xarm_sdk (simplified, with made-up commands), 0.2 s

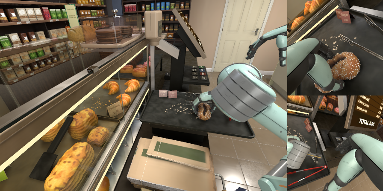R 378 67 1263, 0 0 -100, 100 0 0, 96, tips 15 -12 123, 21 106 124, 4 106 125, -13 107 122. L 488 218 1004, 3 2 -100, -78 -62 -4, 46, tips 15 -19 124, 21 -79 126, 4 -81 125, -12 -79 122. Camera 122 749 1444, 76 -41 -50, -49 -87 -4
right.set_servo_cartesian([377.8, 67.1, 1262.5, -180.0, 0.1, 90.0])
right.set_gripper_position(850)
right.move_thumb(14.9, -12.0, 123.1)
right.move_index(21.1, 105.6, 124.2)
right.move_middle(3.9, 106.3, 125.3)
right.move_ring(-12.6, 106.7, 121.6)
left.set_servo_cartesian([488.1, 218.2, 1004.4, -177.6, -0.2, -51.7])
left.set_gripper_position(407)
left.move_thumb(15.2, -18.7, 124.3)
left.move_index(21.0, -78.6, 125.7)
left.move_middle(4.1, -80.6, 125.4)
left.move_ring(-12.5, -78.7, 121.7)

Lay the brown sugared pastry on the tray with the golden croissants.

right.set_servo_cartesian([378.0, 66.9, 1262.5, -180.0, 0.1, 90.0])
left.set_servo_cartesian([488.6, 217.4, 1003.6, -177.6, -0.2, -51.7])
left.set_gripper_position(263)
left.move_thumb(15.2, -21.5, 123.3)
left.move_index(21.0, -74.7, 125.5)
left.move_middle(4.1, -77.4, 124.4)
left.move_ring(-12.5, -72.7, 121.7)
